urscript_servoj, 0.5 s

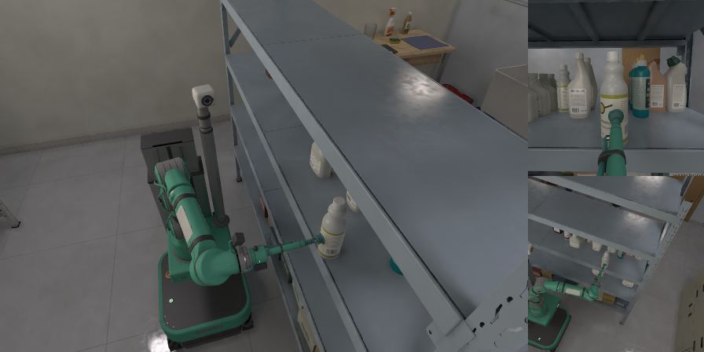R joints -11 6 10 81 62 96 45, 542 398 76, -2 100 0, 99 2 16, 0. Torso joints 291. Camera 997 117 776, -71 19 -67, 26 96 -1
servoj([-0.1906, 0.1032, 0.1673, 1.4121, 1.0804, 1.6788, 0.7861])
rq_move(255)
set_torso([0.291])

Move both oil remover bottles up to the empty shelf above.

servoj([-0.1161, 0.0726, 0.1511, 1.4076, 1.0265, 1.7729, 0.7985])
